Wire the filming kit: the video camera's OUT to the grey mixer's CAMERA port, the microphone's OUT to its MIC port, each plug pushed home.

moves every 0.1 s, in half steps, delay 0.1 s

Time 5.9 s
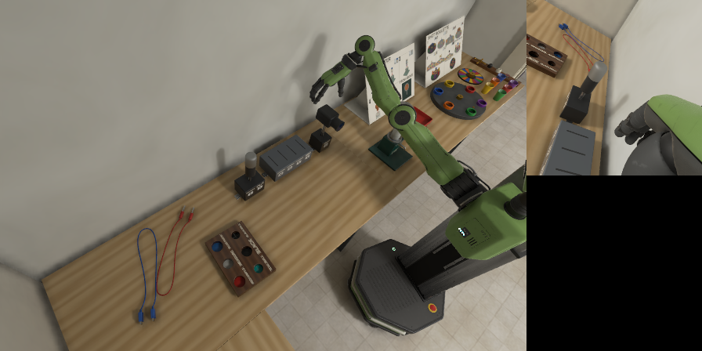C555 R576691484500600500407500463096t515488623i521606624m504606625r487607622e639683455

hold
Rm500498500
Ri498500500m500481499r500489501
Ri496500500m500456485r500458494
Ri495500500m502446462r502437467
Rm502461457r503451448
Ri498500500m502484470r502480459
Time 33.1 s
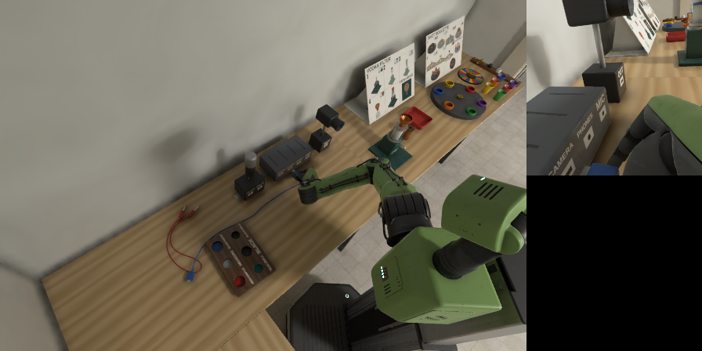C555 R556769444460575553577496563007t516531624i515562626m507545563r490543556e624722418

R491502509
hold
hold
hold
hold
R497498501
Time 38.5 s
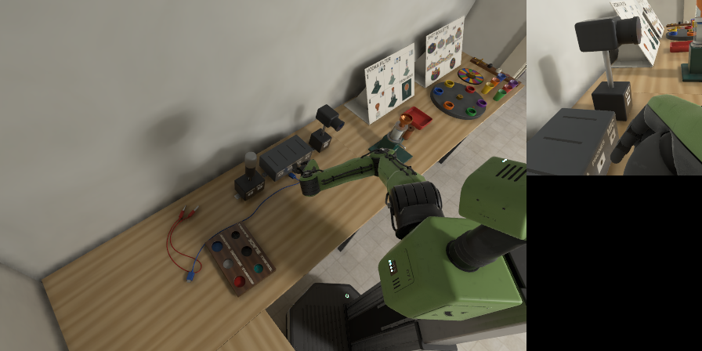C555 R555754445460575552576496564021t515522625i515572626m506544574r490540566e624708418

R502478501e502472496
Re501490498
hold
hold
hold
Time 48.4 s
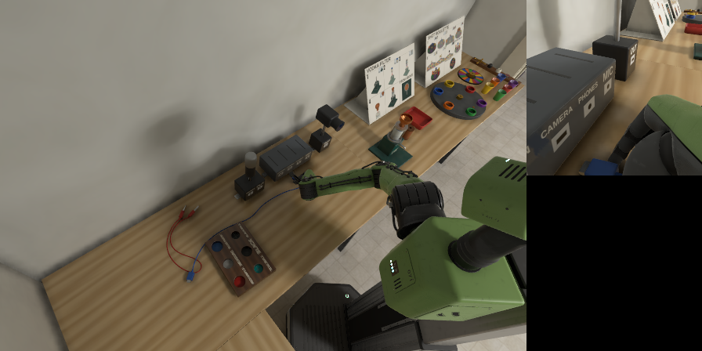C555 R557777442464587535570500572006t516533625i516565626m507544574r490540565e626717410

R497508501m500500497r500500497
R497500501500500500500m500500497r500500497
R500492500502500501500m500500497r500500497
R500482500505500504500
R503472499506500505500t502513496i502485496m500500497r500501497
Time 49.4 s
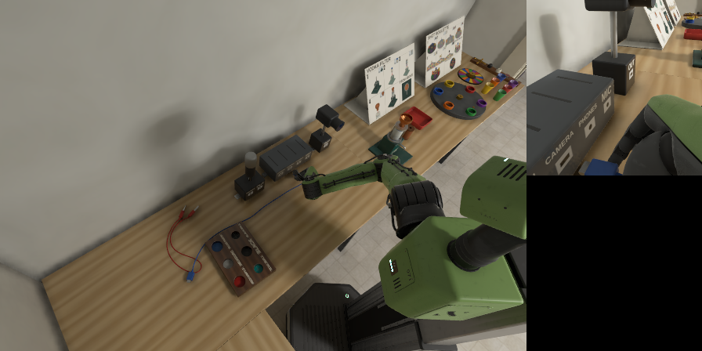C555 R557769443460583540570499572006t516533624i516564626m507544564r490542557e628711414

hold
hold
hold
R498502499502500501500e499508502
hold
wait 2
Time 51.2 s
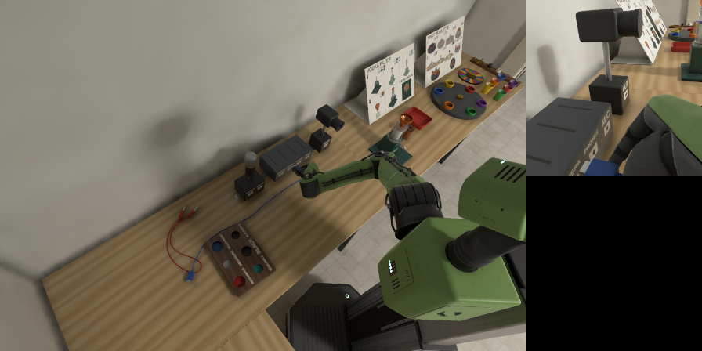C555 R556759443462579549575495566006t515533624i515564626m507545563r490543556e625711417

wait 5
R500502500
R500514500e500516500
R500532500e500532500
R501546498e501546498
R499548497e499548497
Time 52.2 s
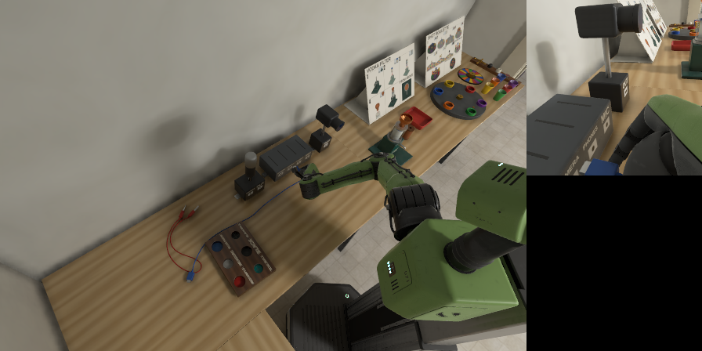C555 R556762443462579549575495566006t515533624i515564626m507545563r490543556e625713417

R499544497e498548499
R498530499e497536501
R500512500
hold
hold
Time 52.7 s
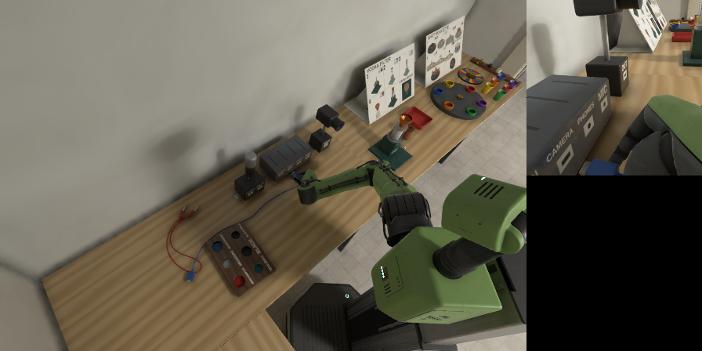C555 R556772443462579549575495566006t515533624i515564626m507545563r490543556e625723417

hold
R499500502
R496496505502500501500
R491492509503500503500
R489492510503502503500
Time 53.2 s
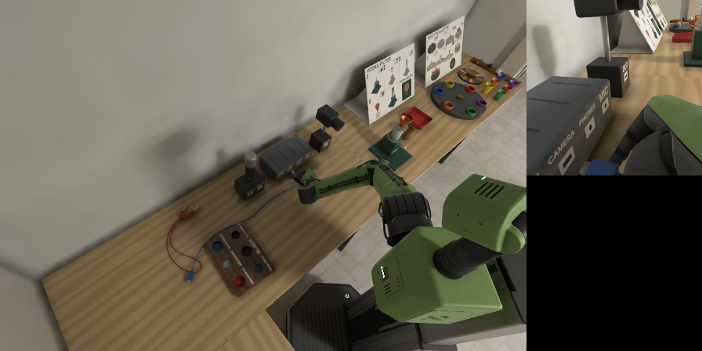C555 R556771444462578549575495566006t515533624i515564626m507545563r490543556e625723417

R491494511
R495498506502500501500
hold
hold
hold
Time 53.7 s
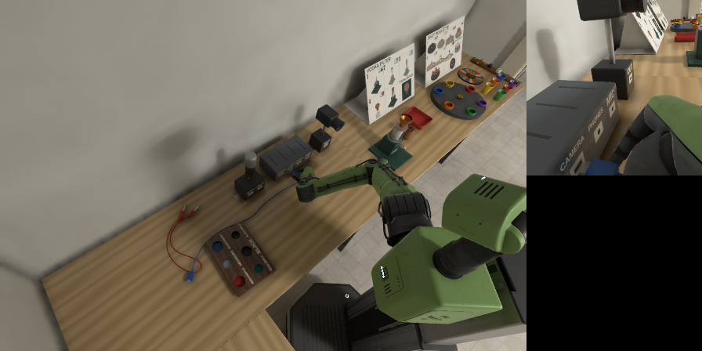C555 R554770445461577550575495566006t515533624i515564626m507545563r490543556e623722418

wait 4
R500500500
R498500504502498501500
R496500505
R495500506
R495500506
R495498506
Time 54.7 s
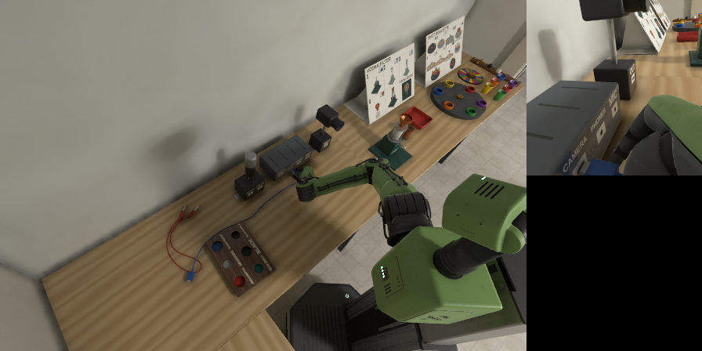C555 R553770446460576550574495567006t515533624i515564626m507545563r490543556e623722418

hold
Rt503519493i503482494
Rt504522492i504479493
Rt504525490i504476491
Rt505529488i505472489
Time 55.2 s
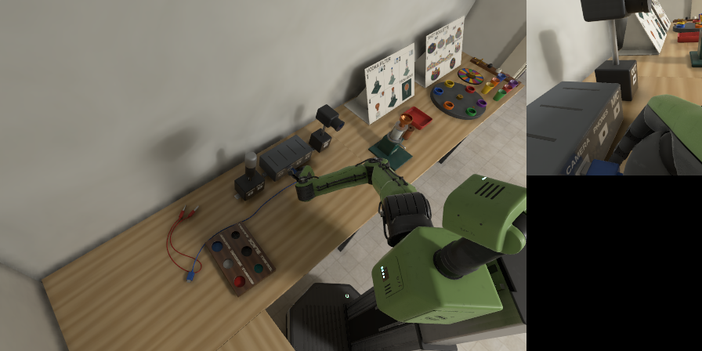C555 R553770447460576551574495567006t514534624i515564626m507545563r490543556e623722418

R494500504t506531486i506469487
R491500505
R489502506
R488502508
hold
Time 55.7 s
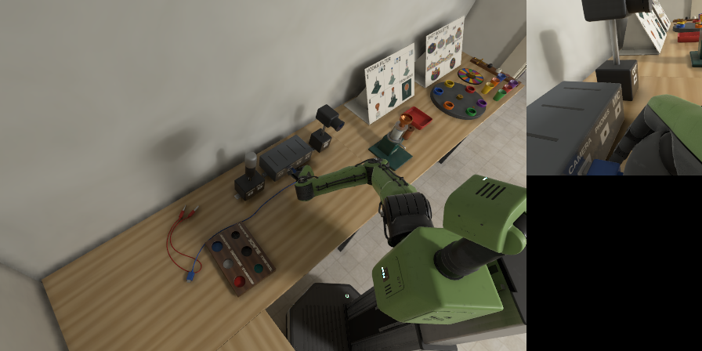C555 R552770447460577550575495566005t514535624i515564626m507545563r490543556e622722418

hold
hold
R488502508
R484502510499498502500
R482502511
R482500511
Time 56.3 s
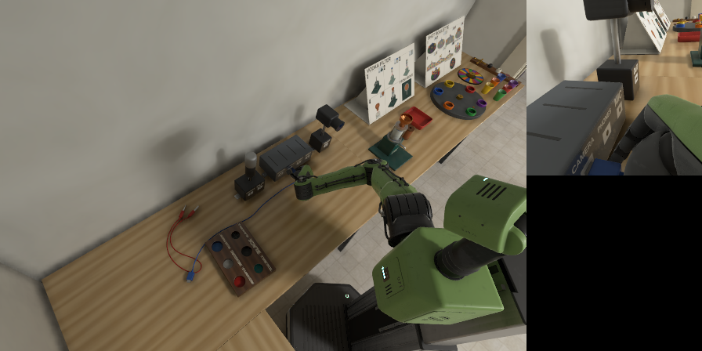C555 R552770448460577550575495566004t513536623i515565626m507545563r490543556e622723417

R484500510
hold
R487502509
hold
R488502508t505522491i504475491
R491502505500500500500t502508498i501491498
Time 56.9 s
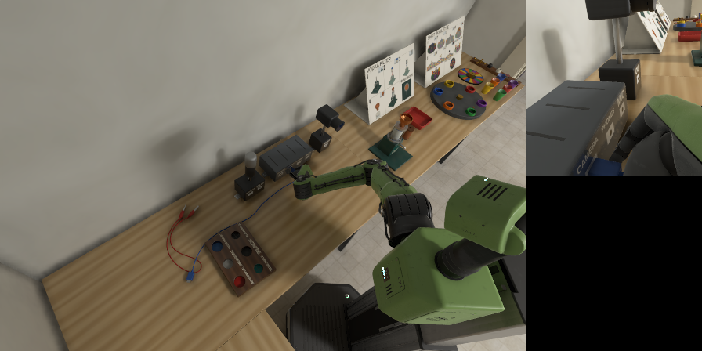C555 R551770448460577550575496566004t514536623i515565626m507545563r490543556e621723417

R497502503t500499500i500501500
Rt500498500i500502500
R498496499t500496500i500502500
R509462484509494500500t500495500i500502499
R523432469515488496500t501490500i501506499m500499505r500498504
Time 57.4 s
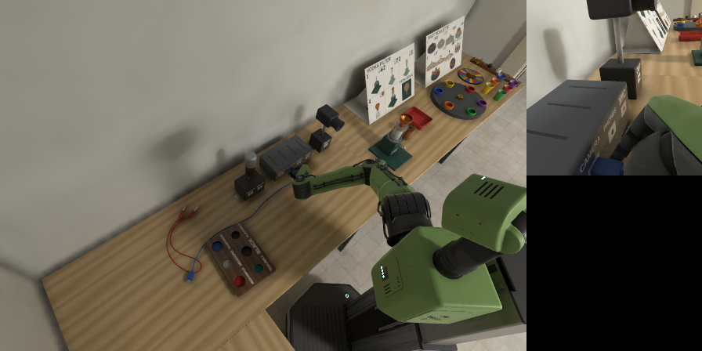C555 R550770448460577550575495566009t514533624i514569626m507545563r490543556e621723417

R530450459510478492500t501491501i501505499m500498507r500499505
R527488460503476488500i500501500m500498507r500499505
R518504475498482490500i500498500m499500506r500499505
Rt501498500r500499504
Rr500499503
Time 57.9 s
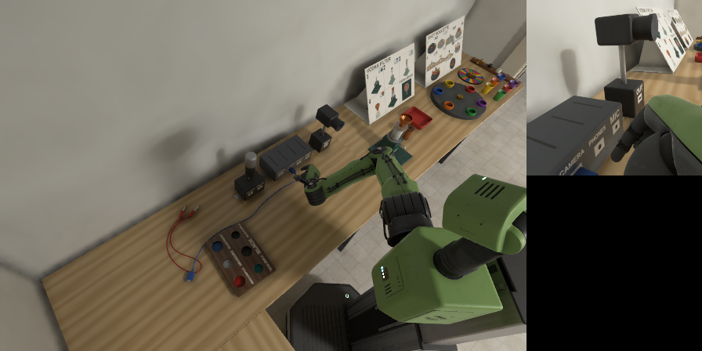C555 R556761440457576548563487577020t514523625i515573625m507543571r490541563e626712423

R496500498m500500501
Rm500500501
R500500500r500500501
hold
hold
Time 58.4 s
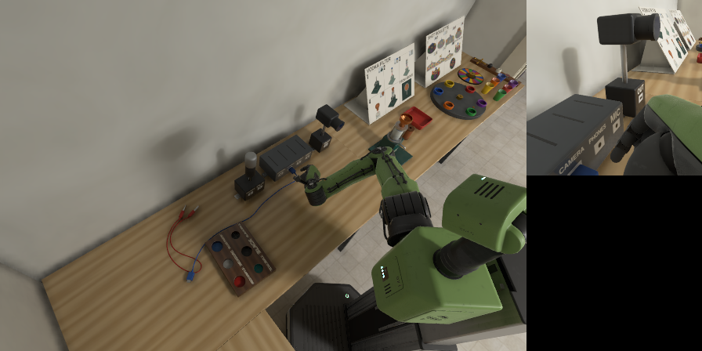C555 R556761440457577548562487577021t515522624i515572625m506543574r490540566e626712423

R500496500
R501484498e500484500
R501466498e500466500
R500450500e499452502
R500444500e497448503
R500442500e497448503
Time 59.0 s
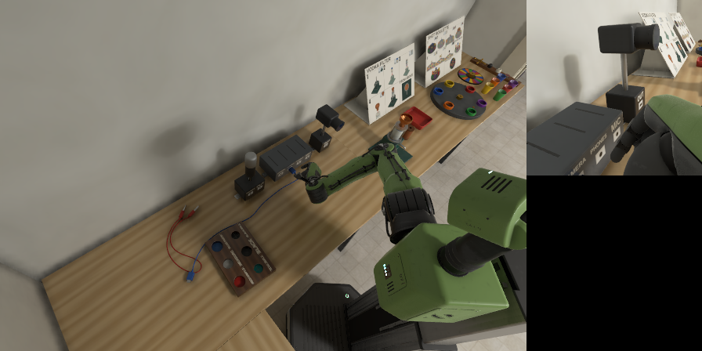C555 R556755440457576548562487577021t515522624i515572625m506543574r490540566e626706423

R499446502e499450502
R501452503e499452502
R502462501e503456499
R502478501e503472499
hold
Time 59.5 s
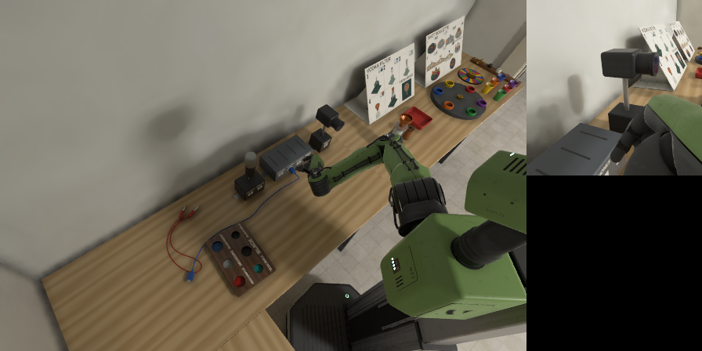C555 R556742440457576548562486577021t515522624i515572625m506543574r490540566e626693424

hold
hold
hold
hold
B500500502
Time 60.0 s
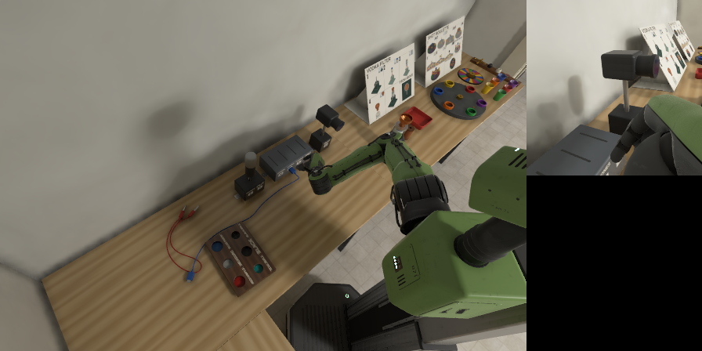C555 R556741440457577548562487577021t515522624i515572625m506543574r490540566e626692423

B500500510
B500500521
B500500532
B500500541
R497500497 B500500551
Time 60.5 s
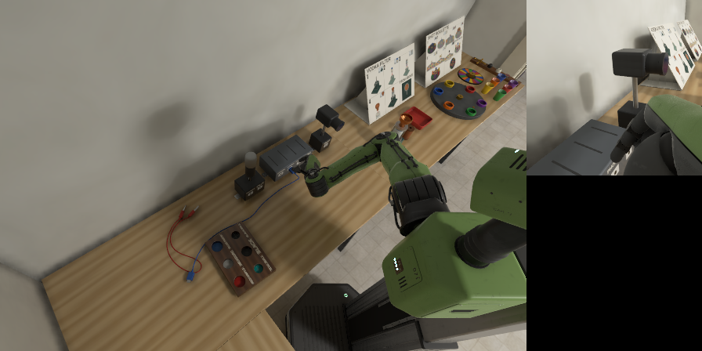C555 R549741436455577546558487580021t515522624i515572625m506543574r490540566e620692423

B500500559
B500500566
B500500572
R498498499 B500500577
B500500581
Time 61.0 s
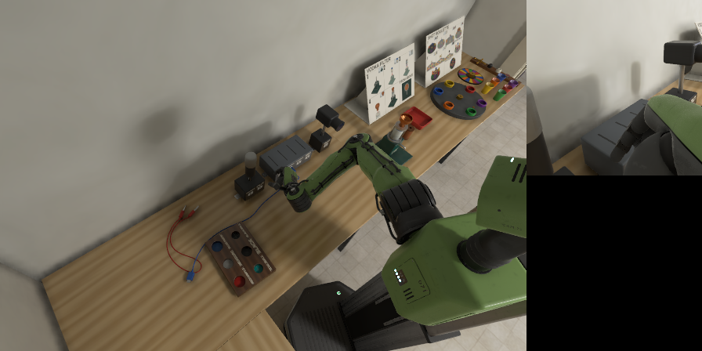C555 R523741416446577534539487591021t515522624i515572625m506543574r490540566e594692419

B500500583
R501500498 B500500583
B500500583
B500500581
B500500578
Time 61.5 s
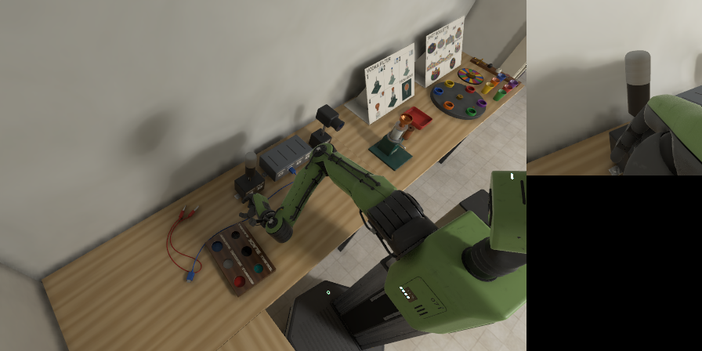C555 R494741381438577517511487599021t515522624i515572625m506543574r490540566e562692405

B500500573
B500500567
B500500560
R502500501 B500500552
B500500543
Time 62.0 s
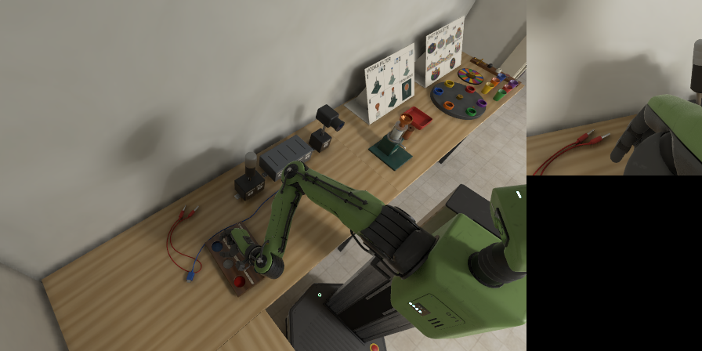C555 R480741345436577501485487598021t515522624i515572625m506543574r490540566e539692385

B500500533
B500500523
R501500503 B500500512
hold
hold
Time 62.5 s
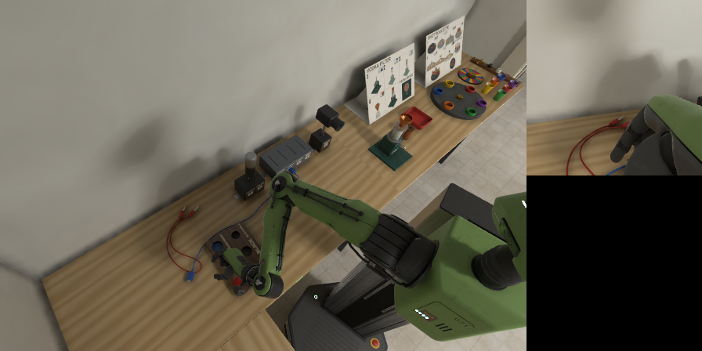C555 R476741329436577494475487596021t515522624i515572625m506543574r490540566e531692376

hold
hold
hold
R484506493502488496500
R464516484504476495500
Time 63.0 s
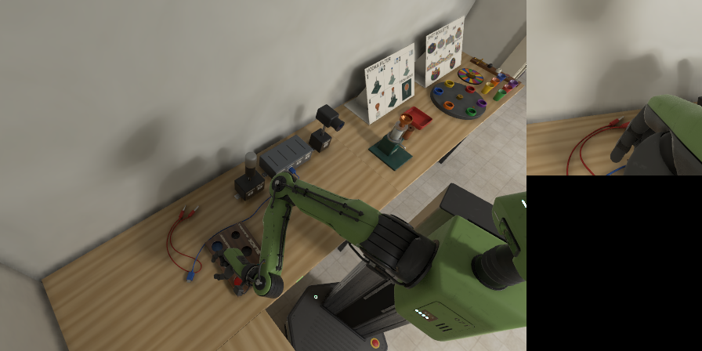C555 R476741329436577493474487596021t515522624i515572625m506543574r490540566e531692376

R442528474506462492500
R427536467507452490500
R424538468504448491500
R427538472503448493500
R433536479501450492500
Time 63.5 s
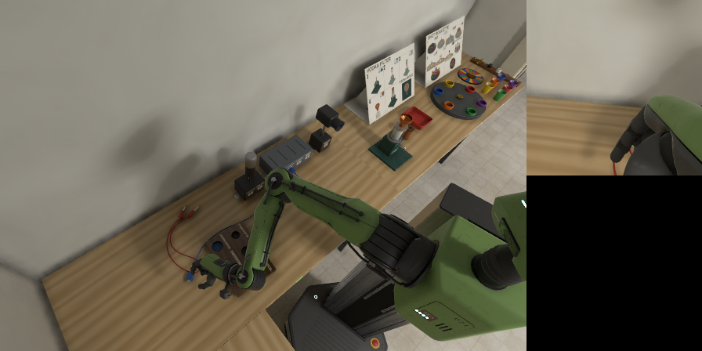C555 R460750321448582475439486578021t515522624i515572625m506543574r490540566e527687376

R439532485499454493500
R446528493498456495500
R450526499495458496500
R455524506493462497500
R461522513491464496500
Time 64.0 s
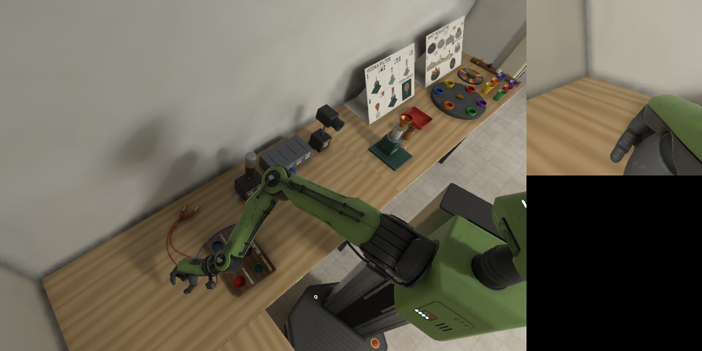C555 R446758318467584456413490548021t515522624i515572625m506543574r490540566e525683375

R470518522488466497500
R478514530486468496500
R486512535486470496500
R496512542485472495500
R508510550483476494500
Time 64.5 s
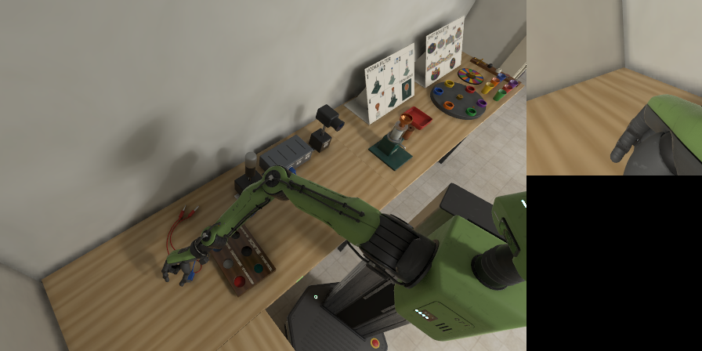C555 R440762325485579440402498521021t515522624i515572625m506543574r490540566e525683375

R518510558481478494500
R535512568480480491500
R549516572482484487500
R549522557492492488500
R537526534504498491500
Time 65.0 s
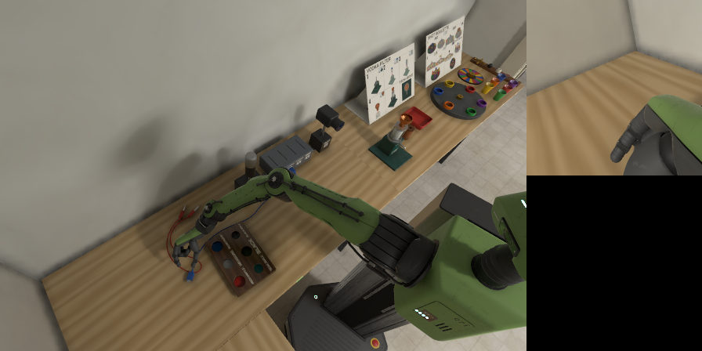C555 R449766341503569427400508504021t515522624i515572625m506543574r490540566e528687376

R522518514
R509508504503500497500
hold
hold
hold
hold
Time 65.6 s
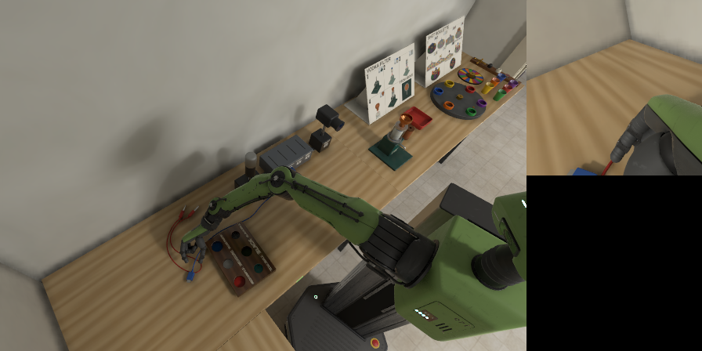C555 R453769344505571429401511504021t515522624i515572625m506543574r490540566e530687378

R500498496
hold
hold
hold
R497502488504502502500
R495508478508506501500
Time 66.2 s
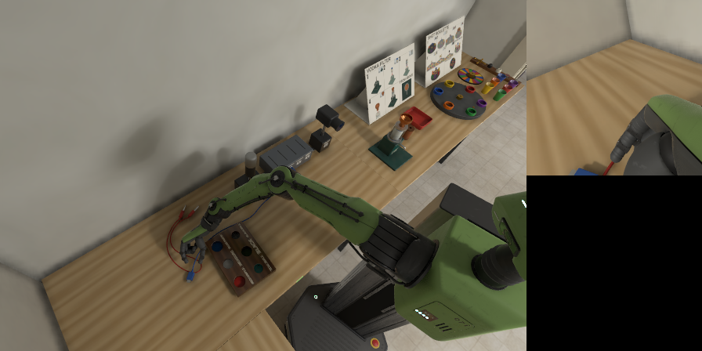C555 R453769344505571429401511504021t515522624i515572625m506543574r490540566e529686378

R494512469513510501500
R495514467516512503500
R496518470513512506500
R499522478506510507500
R499524487497508507500
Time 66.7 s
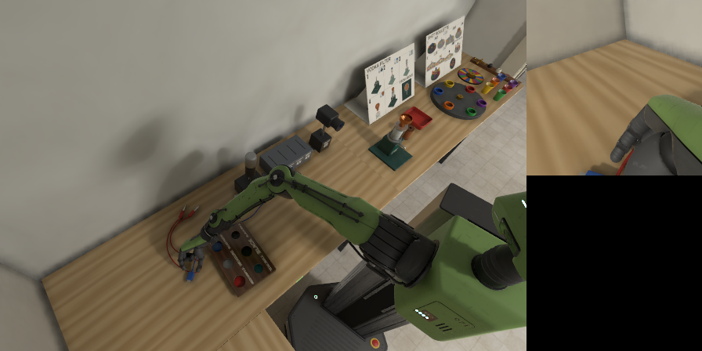C555 R451772337498577437401508513021t515522624i515572625m506543574r490540566e529686378

R500524491493506506500
R500522496496504505500
R499516497497502503500
R501510498
R503508497
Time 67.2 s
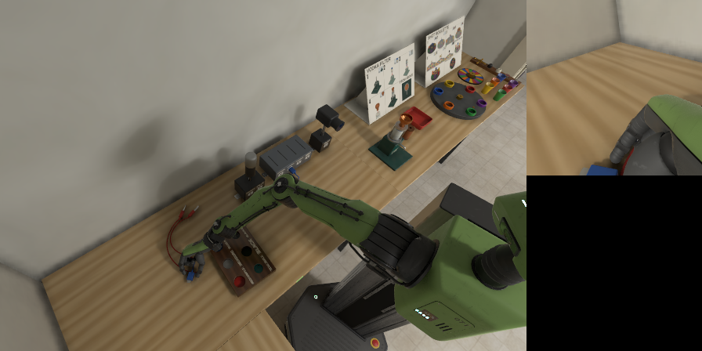C555 R450777335490575435402503518021t515522624i516571625m506543574r490540566e533695375

hold
R502508496501500498500i499501501
Rt499501500i498502501
hold
R505506498499500497500t499504500i499498501
